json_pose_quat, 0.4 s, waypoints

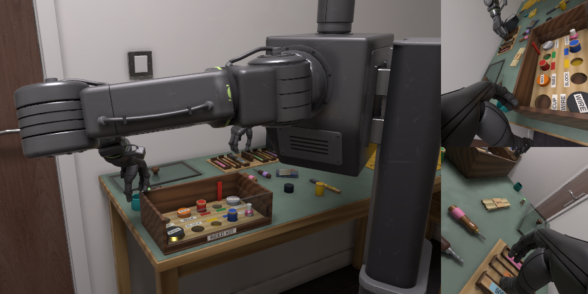R 470 -433 66, 5 -3 -100, 47 88 0, 30, tips 13 18 105, 20 61 106, 5 61 106, -9 34 54, -18 33 49. L 464 119 114, -1 4 -100, -26 97 4, 53, tips 13 -6 104, 20 -72 105, 6 -72 105, -8 -33 56, -18 -33 49. Base. Camera -148 740 500, 49 -82 -31, -86 -51 0
{"right": {"position": [0.470, -0.433, 0.066], "rotation": [0.030, 0.245, 0.969, -0.009], "gripper": 0.030, "thumb": [0.013, 0.018, 0.105], "index": [0.020, 0.061, 0.106], "middle": [0.005, 0.061, 0.106], "ring": [-0.009, 0.034, 0.054], "little": [-0.018, 0.033, 0.049]}, "left": {"position": [0.464, 0.119, 0.114], "rotation": [0.002, 0.130, -0.991, -0.021], "gripper": 0.053, "thumb": [0.013, -0.006, 0.104], "index": [0.020, -0.072, 0.105], "middle": [0.006, -0.072, 0.105], "ring": [-0.008, -0.033, 0.056], "little": [-0.018, -0.033, 0.049]}, "base": [0.000, 0.000, 0.000]}

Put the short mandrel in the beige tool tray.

{"right": {"position": [0.375, -0.330, 0.064], "rotation": [0.001, 0.240, 0.971, 0.001], "thumb": [0.013, 0.018, 0.104], "ring": [-0.009, 0.034, 0.055], "little": [-0.018, 0.033, 0.050]}, "left": {"ring": [-0.008, -0.034, 0.055]}}
